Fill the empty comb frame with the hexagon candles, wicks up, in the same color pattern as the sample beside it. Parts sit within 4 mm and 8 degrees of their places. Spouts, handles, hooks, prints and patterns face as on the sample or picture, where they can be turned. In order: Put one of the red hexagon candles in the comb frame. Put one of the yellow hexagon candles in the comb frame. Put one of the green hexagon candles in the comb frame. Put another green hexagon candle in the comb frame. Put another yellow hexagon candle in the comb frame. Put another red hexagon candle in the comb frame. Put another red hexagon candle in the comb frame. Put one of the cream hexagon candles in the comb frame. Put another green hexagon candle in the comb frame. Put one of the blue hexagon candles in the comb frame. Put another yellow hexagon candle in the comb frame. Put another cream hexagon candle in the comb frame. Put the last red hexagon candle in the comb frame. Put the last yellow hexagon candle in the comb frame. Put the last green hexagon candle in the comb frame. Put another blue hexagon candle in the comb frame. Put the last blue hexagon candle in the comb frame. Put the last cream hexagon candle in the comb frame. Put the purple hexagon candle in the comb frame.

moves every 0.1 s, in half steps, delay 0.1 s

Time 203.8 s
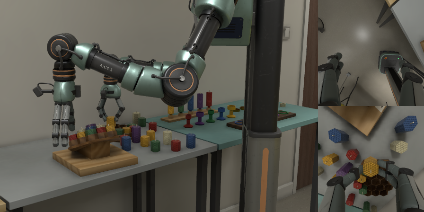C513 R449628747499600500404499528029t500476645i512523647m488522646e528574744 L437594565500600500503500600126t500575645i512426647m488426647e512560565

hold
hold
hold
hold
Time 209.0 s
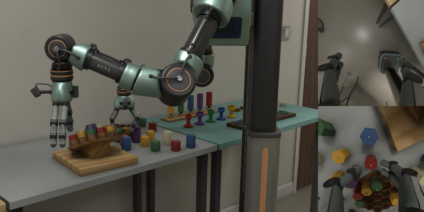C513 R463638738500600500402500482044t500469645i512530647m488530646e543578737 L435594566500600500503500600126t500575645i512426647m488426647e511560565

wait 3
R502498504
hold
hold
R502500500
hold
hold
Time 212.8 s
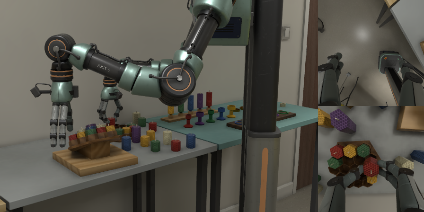C513 R447633760500600500425500434029t500477645i512523646m488523646e526572752 L435594566500600500503500600126t500575645i512426647m488426647e511560565

R502518500500502500500
R502524500m500492498
R500524500
R502524500
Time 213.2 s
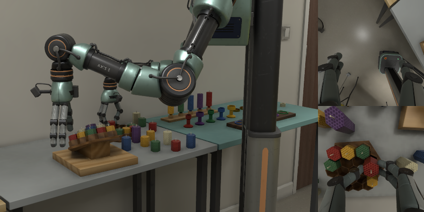C513 R447636760500600500424500435029t500477645i512523647m488523646e526572751 L435594566500600500503500600126t500575645i512426647m488426647e511560565

R502524500t500510497i500492498m500493498
R502524500t500509497
R502522500
R502514500
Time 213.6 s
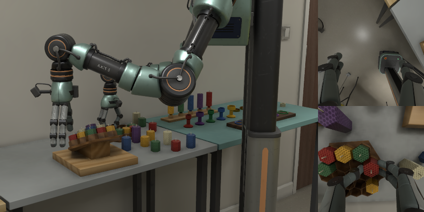C513 R447642760501600500424500435029t500477645i512523647m488523646e525572749 L435594566500600500503500600126t500575645i512426647m488426647e511560565

R502506500
R502502500
hold
hold
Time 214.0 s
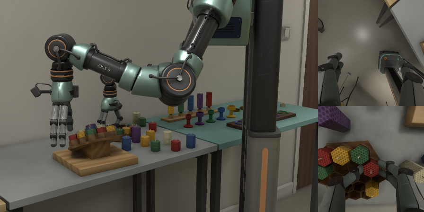C513 R447644760500600500424500435029t500477645i512523647m488523646e525572749 L435594566500600500503500600126t500575645i512426647m488426647e511560565

R502500502t500507498i500494498m500495499
R502498502t500502500i500498500m500498500
R502496502t500499500i500501500m500501500
R504490500t500498500i500502500m500502500
R512474495500502500500t500497500i500503500m500503500
R521456490t500496500i500504500m500504500
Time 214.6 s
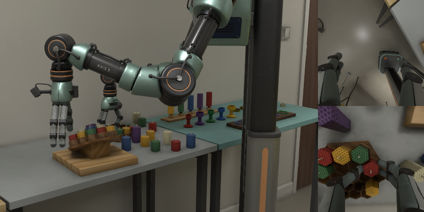C513 R447643759500600500424500435033t500474646i512524647m488525647e525572749 L435594566500600500503500600126t500575645i512426647m488426647e511560565

R541444479500504500500t500495500i500505500m500505500
R562442468500506500500
R581452458500508500500
R589468454500510500500
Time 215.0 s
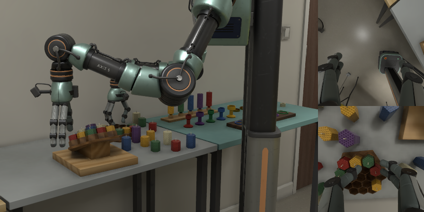C513 R457632754500600500422500437043t500469646i512529647m488529647e535574751 L435594566500600500503500600126t500575645i512426647m488426647e511560565

R595484449500512500500
R595494447498510500500
R595498447498510498500
R595500449500510498500
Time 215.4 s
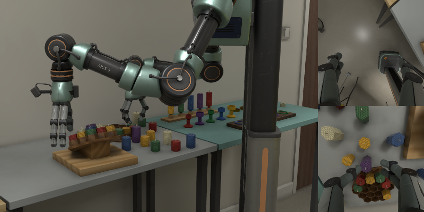C513 R474629745499600500418500443044t500469646i512529647m488530647e554575749 L435594566500600500503500600126t500575645i512426647m488426647e511560565

R595500449500510500500
R597502447500510500500
R597506449500510500500
R593514451500510500500
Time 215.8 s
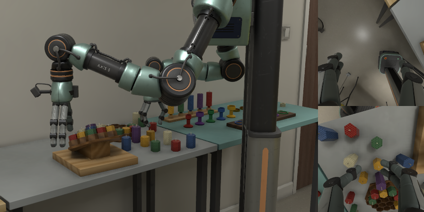C513 R496629733500600500413500450044t500469646i512529647m488530647e574573738 L435594566500600500503500600126t500575645i512426647m488426647e511560565

R587528454498510500500
R575536459500508498500
R558534470500506498500
R539526481500504500500
